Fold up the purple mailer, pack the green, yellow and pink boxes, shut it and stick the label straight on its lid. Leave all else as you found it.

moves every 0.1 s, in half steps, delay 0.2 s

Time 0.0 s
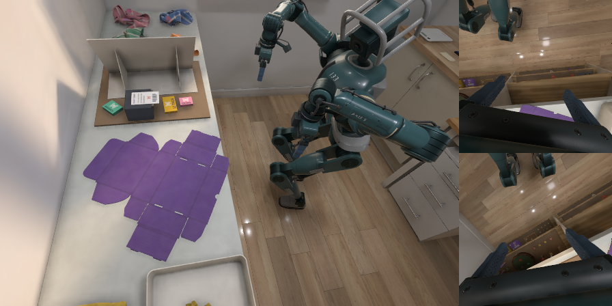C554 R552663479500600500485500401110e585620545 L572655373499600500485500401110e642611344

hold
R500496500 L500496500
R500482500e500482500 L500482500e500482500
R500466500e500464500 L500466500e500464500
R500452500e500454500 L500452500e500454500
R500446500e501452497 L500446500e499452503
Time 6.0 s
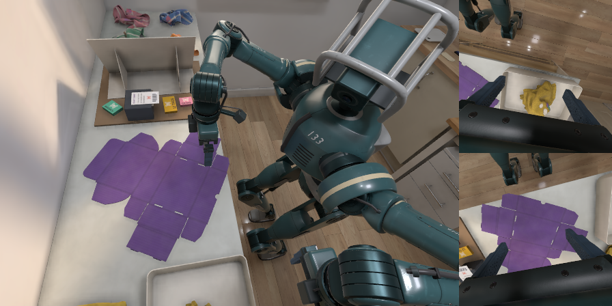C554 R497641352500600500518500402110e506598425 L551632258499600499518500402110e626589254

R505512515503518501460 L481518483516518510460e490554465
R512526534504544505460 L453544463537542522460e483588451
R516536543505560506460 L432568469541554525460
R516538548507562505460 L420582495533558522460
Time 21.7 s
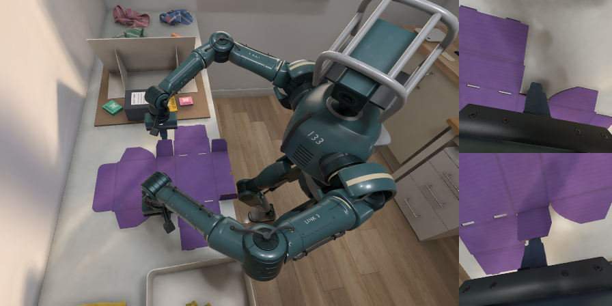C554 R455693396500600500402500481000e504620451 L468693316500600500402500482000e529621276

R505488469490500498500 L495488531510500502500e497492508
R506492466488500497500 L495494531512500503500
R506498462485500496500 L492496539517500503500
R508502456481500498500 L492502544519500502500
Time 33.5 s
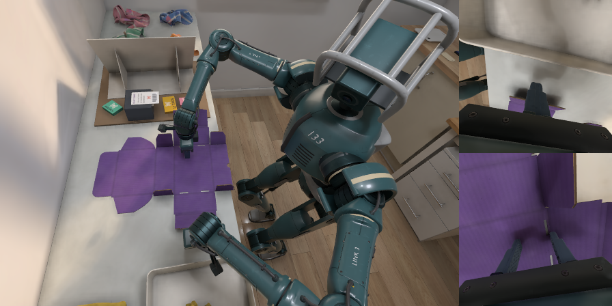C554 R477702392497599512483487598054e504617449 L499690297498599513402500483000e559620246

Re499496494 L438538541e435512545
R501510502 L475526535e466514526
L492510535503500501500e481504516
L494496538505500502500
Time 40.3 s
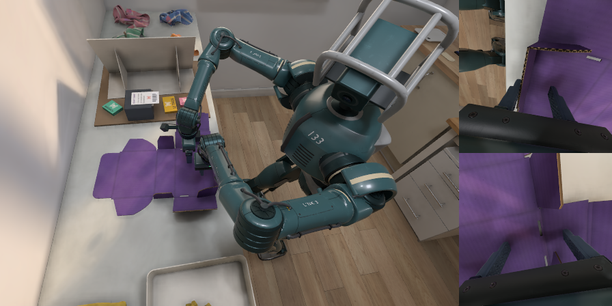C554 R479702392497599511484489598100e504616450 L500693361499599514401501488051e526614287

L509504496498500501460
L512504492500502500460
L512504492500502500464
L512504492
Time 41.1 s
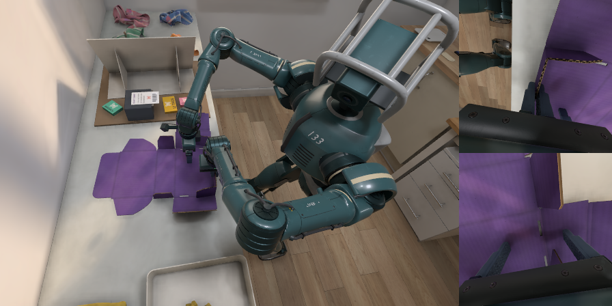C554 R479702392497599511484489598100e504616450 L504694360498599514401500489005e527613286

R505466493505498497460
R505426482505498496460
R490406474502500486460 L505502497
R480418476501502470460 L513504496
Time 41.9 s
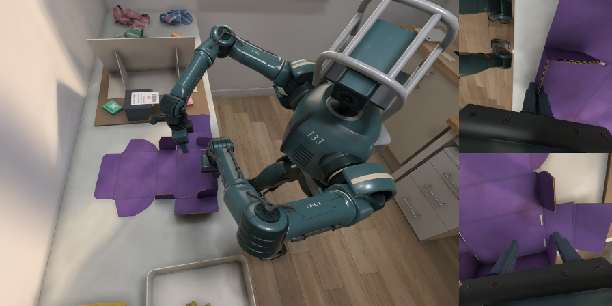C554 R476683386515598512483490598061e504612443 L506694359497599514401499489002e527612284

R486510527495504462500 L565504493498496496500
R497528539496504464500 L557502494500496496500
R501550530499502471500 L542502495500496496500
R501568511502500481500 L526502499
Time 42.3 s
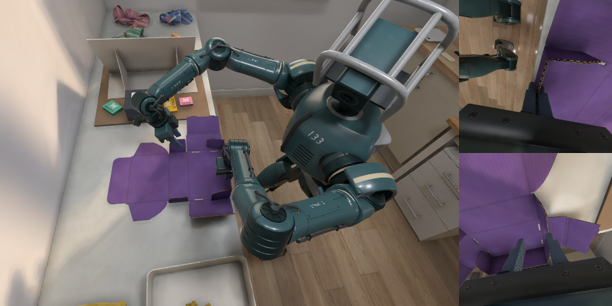C554 R471681387542590509483498598040e500619434 L519694358496599514401498485002e529608283

R501578502504500485500 L513504498
R500572500504500485500
R500546500502500490500
hold
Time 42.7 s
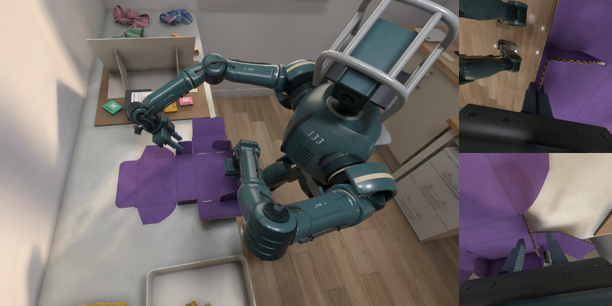C554 R471693391557581509484500599040e499631428 L525694358496599514401498483002e530607282

hold
R500500500
hold
hold
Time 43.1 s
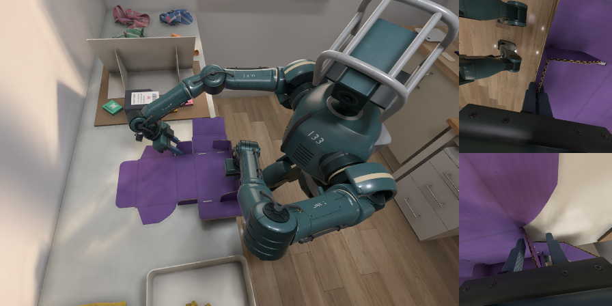C554 R471699391561579510484500599040e499636424 L525694358496599514401499483002e529607282

R497500484500498500460
R495500471
R497500475
hold
hold
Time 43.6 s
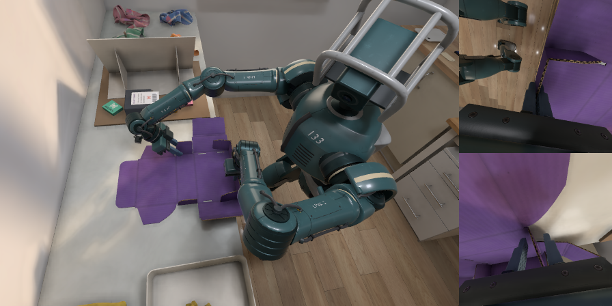C554 R471699388561579511483500598026e499637420 L525694358496599514401499483002e530607282

R500500500499500503500
R497494499499500516500 L498502501
R496488500497500530500 L494502501
R493486499493500541500e503438579 L488502499
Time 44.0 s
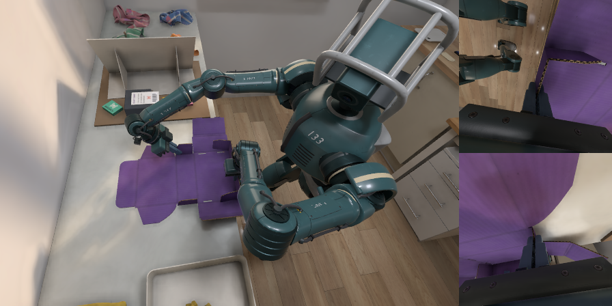C554 R470699387560579511483500598002e499637420 L525694358496599514401499483002e529607282

R490484498492500544500e508440572 L483502497
R486484498492500548500e515442568 L476502496
R484482499491500551500 L471502496
R484484499492500553500 L467502496
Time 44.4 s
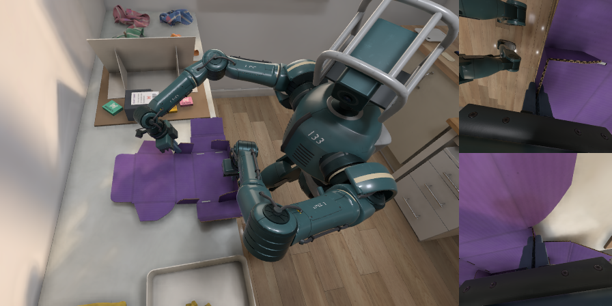C554 R470696387538592507483499598002e500625434 L523694357496599514401499483002e530608282

R483484497492500553500 L464502495
R483488497490498554500 L462502494e498504501
R485490496490498554500 L462502496
R486494498491500555500 L462502496
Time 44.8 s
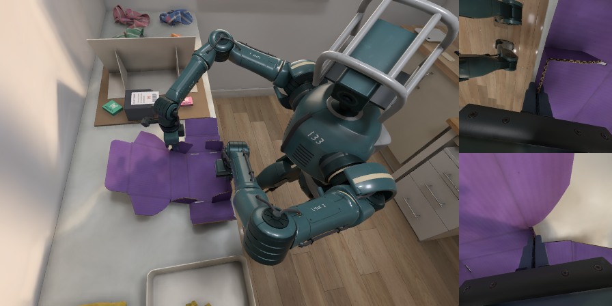C554 R467693386506600502483499599002e504615447 L517694356497599514401499484002e530610281

R488496497492500553500 L462502496
R488500499491500551500 L464502495
R491504500493498550500 L468502498
R496508500494500547500 L472502498
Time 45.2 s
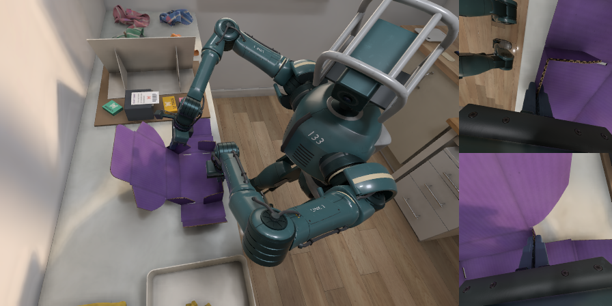C554 R464690386462592494483500599002e508610454 L509694355497599514401500484002e529611280

R498512501495500545500 L477502498
R502514504495500540500 L482502500
R504516505494500534500e492538502 L489502501
R502516504498500519500
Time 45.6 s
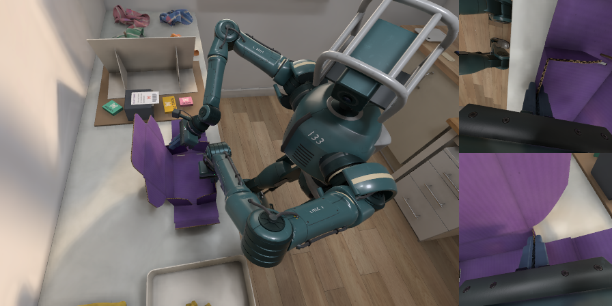C554 R463689385432572488483500598002e508613457 L503694354497599514401499483002e529612280

R496514502
hold
hold
L496502502499502498537
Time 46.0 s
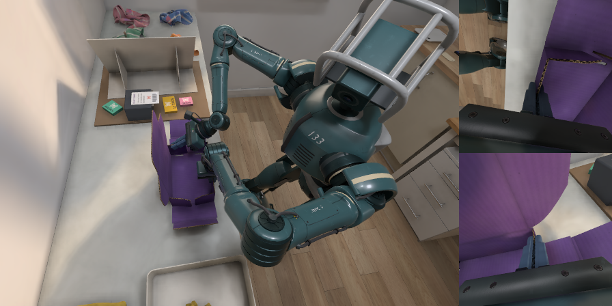C554 R464690385421560486482500598002e507618458 L502694354497599514401499483002e529613281

hold
hold
L497502499
hold
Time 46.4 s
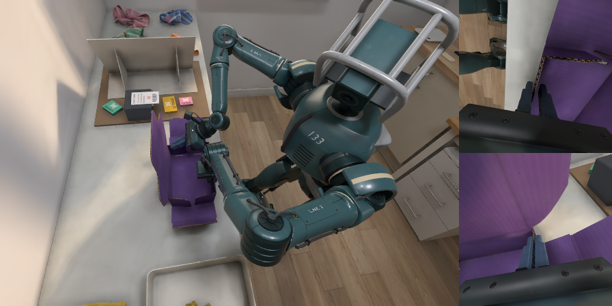C554 R464690385421560486482500598002e507618458 L502695354497599514401500483017e529613281

hold
R496514502
hold
L498476501
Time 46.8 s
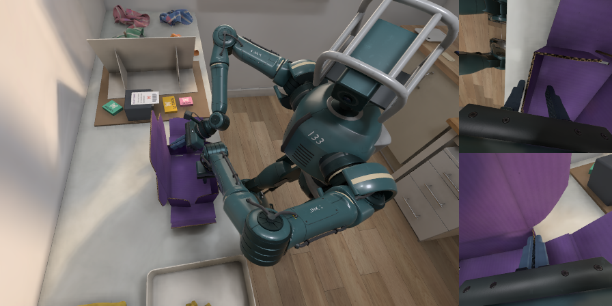C554 R464690385421560486482500598002e507618458 L502695354498599513401500484039e528613281

L498436501e514462493
L500422491494518505500e518450496
L502440477480552514500e515454504
L501462466470576521500e512462507
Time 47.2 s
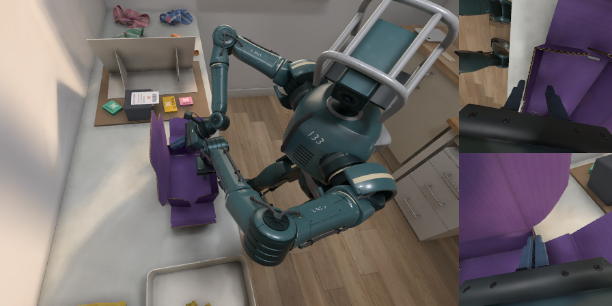C554 R464690385421560486482500598002e507618458 L502686354497599513401499485039e530610280

L494474461467584525500e513468505
L484484459467586525500e514474497
L475494457467584523500e513482494
L467504460467584523500e511486490
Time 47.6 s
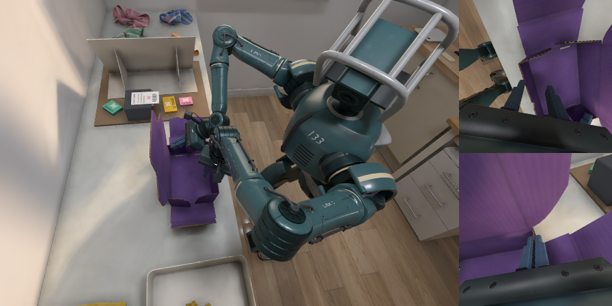C554 R464690385421559486482500598002e507618458 L502678348487599498406488532039e533601281

L464510462467584525500e511492486
L460512464469582524500e514496478
L458514463471574523500e516502472
L457532467479554517500e506514479
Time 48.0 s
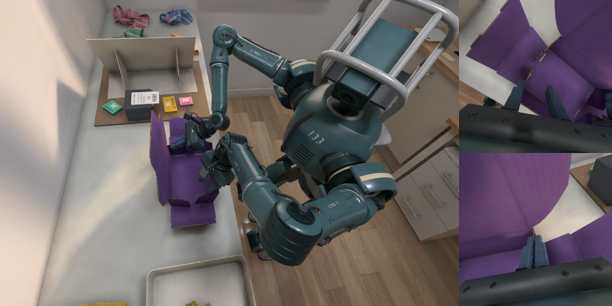C554 R464690385421560486482500598002e507618458 L495678338462592489452491587039e536598279

L460558482490526507500
L463572493
L472570498
L484550499
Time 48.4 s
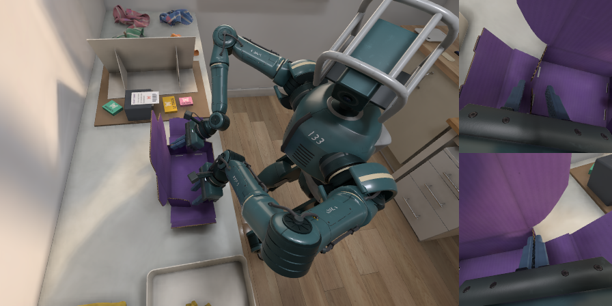C554 R464690385421560486482500598002e507618458 L487687332451587491483500599039e536601275

L495524498
hold
hold
hold
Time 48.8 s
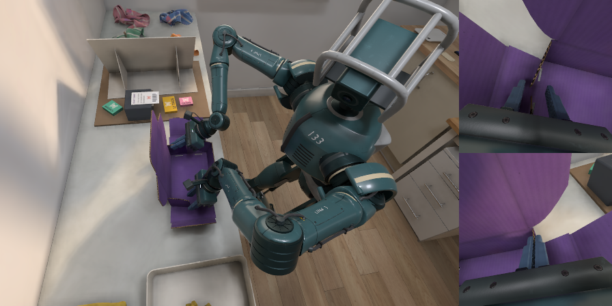C554 R464690385421560486482500598002e507618458 L484696332451587491483500598039e532608277

L497500504500500500460
L496502506
L496502506
L496502506
hold
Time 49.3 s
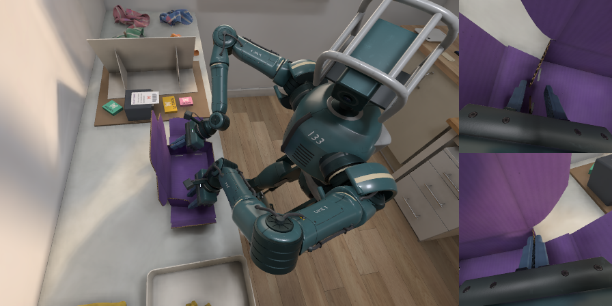C554 R464690385421560486482500598002e507618458 L484696332451587491483500598030e532608277

hold
hold
hold
hold
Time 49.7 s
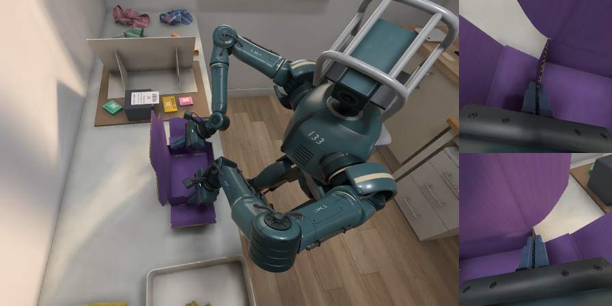C554 R464690385421560486482500598002e507618458 L484696333451587491483500598002e531608278

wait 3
L498502496500500500524
L499502494
R499514503499500503500
R499514503499500507500
R502514504499502512500
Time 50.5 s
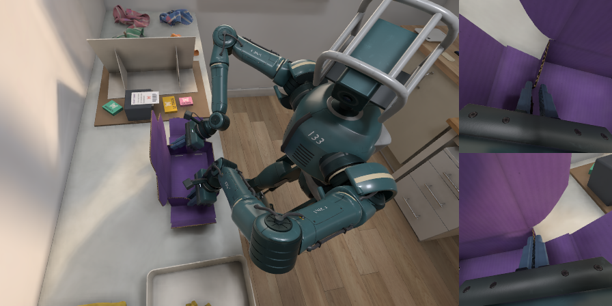C554 R464690385421559485482500598002e507618458 L484696332451586491483500598019e532608277

R502512504499502512500
hold
R499514503500502509500
R499514503
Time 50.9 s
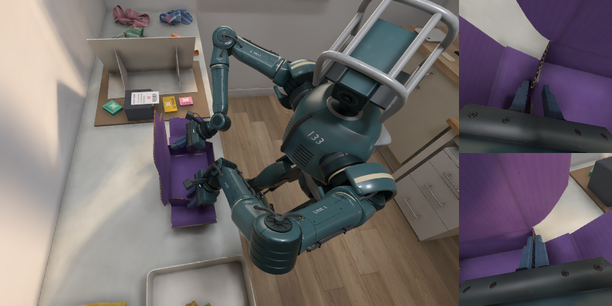C554 R465689385419557484481500598002e507619458 L484696332451586491483500598026e532608277

hold
L503500501
L519494502500500504500
L536488505500500509500
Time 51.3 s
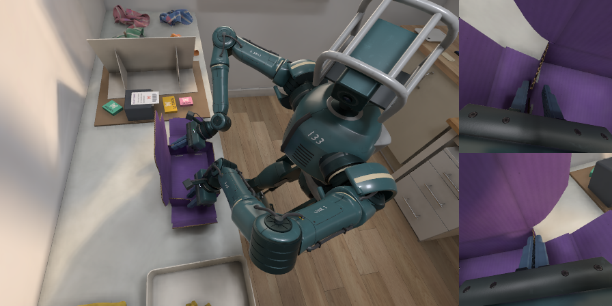C554 R465689385419557484481500598002e507619458 L484696332451586491483500598026e532608277

L546486507499500512500
L544486508497500512500
L529492506
hold
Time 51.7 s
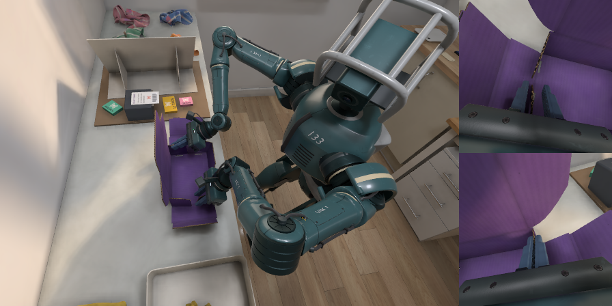C554 R465689385419556484481500598002e507619458 L491693334445583491483500598026e532607277

hold
hold
L499502503500500500474
hold
hold
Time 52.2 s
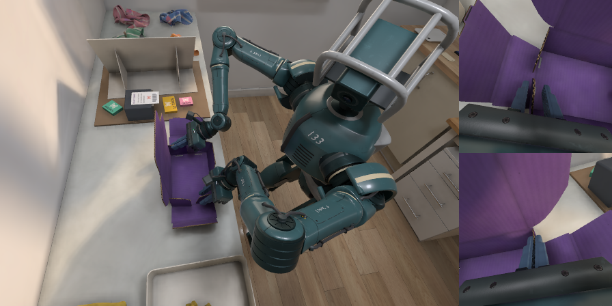C554 R465689385419557484481500598002e507619458 L494693334443582490483500598026e532607277

L498502501501500497500
L496504502501500488500
R501514502e491510486 L492508502504500480500
R505516496496502511500e484470448 L489514501504500471500
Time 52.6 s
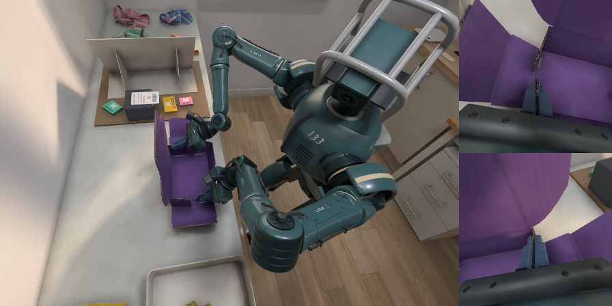C554 R465689385419557484481500598002e507619458 L494693335444582490483500598002e532607278

R502514499497502512500e483432415 L489516501504498467500
R502514499500504513500e485442409 L489516501506498466500
R500512500500504513500e488474430 L489516501506498471500
Re489500459 L493510503504500480500
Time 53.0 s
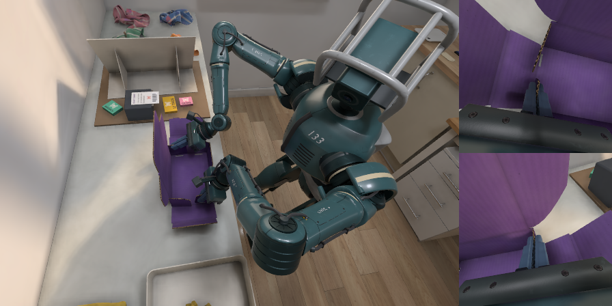C554 R464689385418555484481500598002e506609451 L492695334458590492483500599002e533607276

hold
hold
L496502502
L496502502500498500524
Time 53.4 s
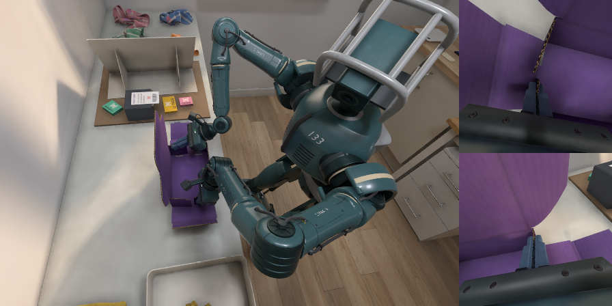C554 R465689385416553485482499598002e506603443 L491697334471596495483500599002e532609276

L497502499
L496502495
R498512501499504507500 L488500493498500510500
L478498491496500524500
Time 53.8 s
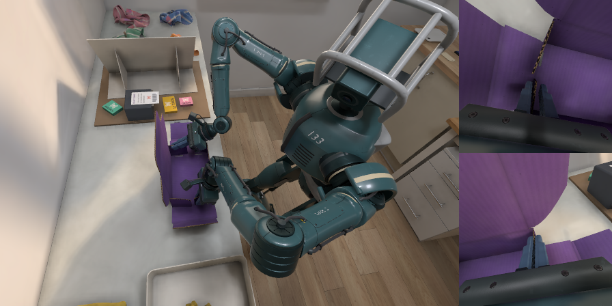C554 R465689385416552485482500598002e506603442 L491697334471595495483500599014e532609276

L471498492495500531500e499490507
L472496493496500529500
L481498498497500517500
L493500499
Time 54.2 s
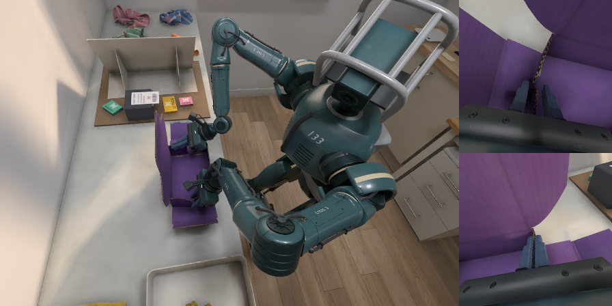C554 R465689385416552484481500598002e506603442 L487696332455589492483500599026e532608276

hold
hold
R497512504500504500500
R497512504500502496500e498514510
R500512504500502496500
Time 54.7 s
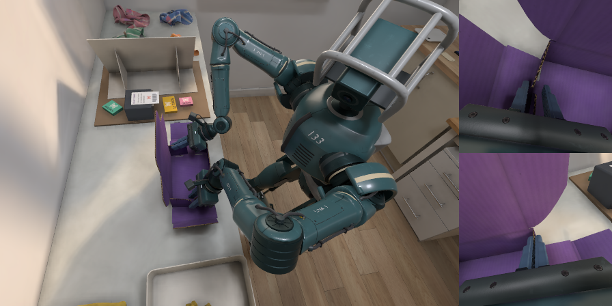C554 R465689385416552484481499598002e506603442 L485696332451587491483500598026e532608277

hold
hold
R500512504502502495500e499508507
R500512504502502490500e500510513
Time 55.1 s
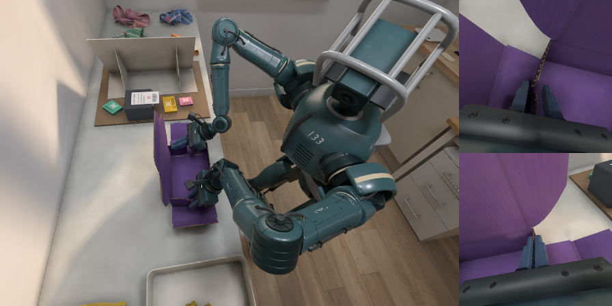C554 R465689385417553484482500598002e506604444 L485696332451587491483500598026e532608277

hold
hold
hold
hold
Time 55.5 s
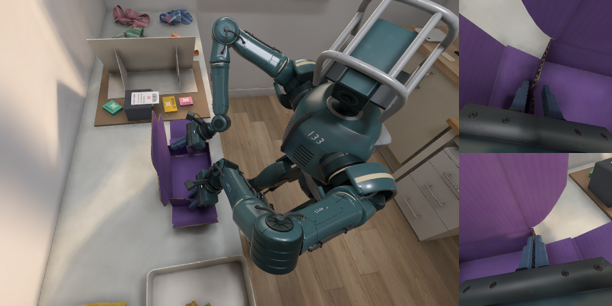C554 R464689385418556485482501598002e507605446 L485696332451587491483500598026e532607277

hold
L501500502500500500474
L502500504
L501500506
hold
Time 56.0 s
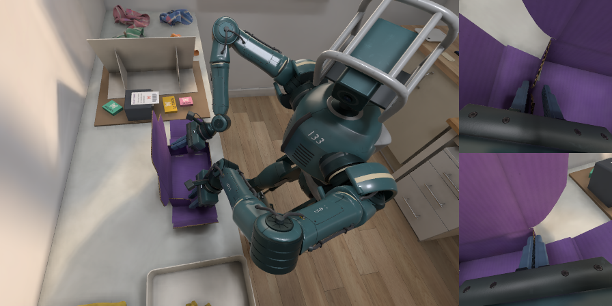C554 R464689385418556485482501598002e507605446 L485696332451587491483500598026e532608277

hold
L501502502
hold
hold
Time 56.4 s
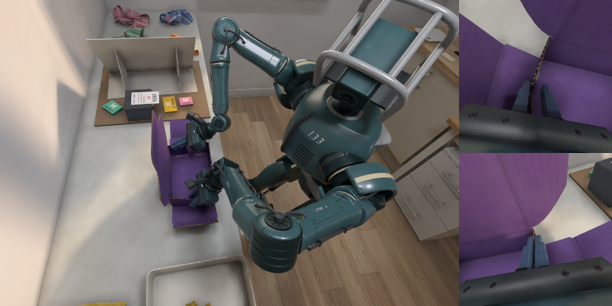C554 R464689385418556485482501598002e507605446 L485696333451587491483500598017e532608278

hold
hold
hold
R501506502501500497528
R505496502e503508516
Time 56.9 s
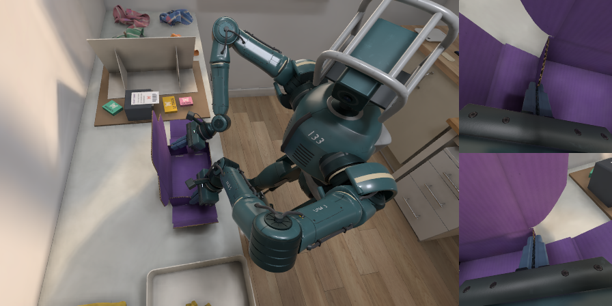C554 R464689385418556485482501598002e507605446 L486696333451587491483500598002e532608278

R527462509504502485500e523496558
R546430527508502470500e548484595
R540432560508502461500e569488620 L500498500
R519458595509502458500e579520631
